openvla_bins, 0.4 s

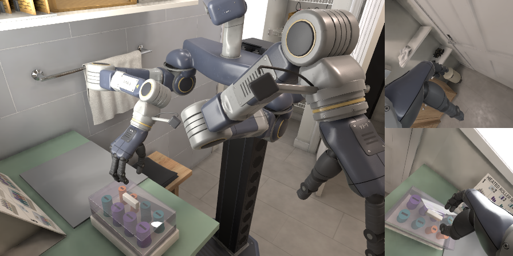R -172 131 776, -4 86 50, -65 36 -67, 37, tips 15 21 124, 23 72 125, 7 73 125, -10 40 66, -21 39 60. L 187 122 355, -2 85 52, -43 -48 77, 96, tips 15 12 123, 21 -106 124, 4 -106 125, -13 -107 122, -28 -104 102. Base. Camera 736, 3 -86 -51

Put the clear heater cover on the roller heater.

133 94 137 130 126 125 97 128 128 128 128 128 128 128 128 128 128 128 128 128 128 128 128 128 128 128 128 128 255 128 128 128 128 128 128 128 128 128 128 128 128 128 128 128 128 128 128
